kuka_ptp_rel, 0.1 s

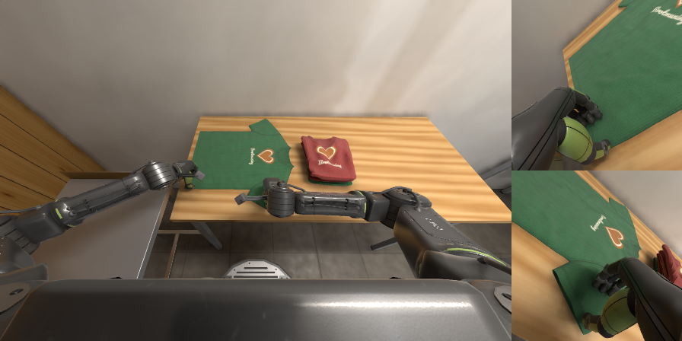R joints 47 29 -86 121 12 -93 87, 375 -44 19, 0 1 -100, 100 0 0, 41, tips 15 19 124, 21 75 125, 4 75 126, -13 76 122, -28 77 109. L joints 38 59 -65 115 25 -62 64, 452 248 18, 1 0 -100, -100 0 -1, 34, tips 15 -23 124, 21 -72 125, 4 -71 125, -12 -72 122, -27 -74 109. Torso joints 462. Base. Head 0 55. Camera 95 1 600, 57 0 -82, 0 -100 0

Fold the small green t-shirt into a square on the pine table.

R: PTP_REL {A1 -0.12, A2 0.07, A3 -0.07, A4 -0.13, A5 -0.15, A6 0.21, A7 0.02}
R: GRIP(41.4)
L: PTP_REL {A1 -0.15, A2 -0.02, A3 -0.03, A4 -0.18, A5 -0.15, A6 0.22, A7 0.02}
L: GRIP(33.7)
